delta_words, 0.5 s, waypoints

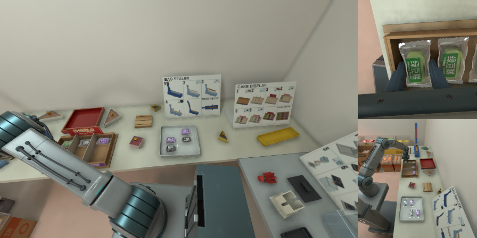R -678 686 349, 2 100 -8, -12 8 99, 38. Base. Head -86 46. Camera 723, 0 72 70, 100 0 0

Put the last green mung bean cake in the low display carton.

R down 15 tipaway 0 close 1 B500500500
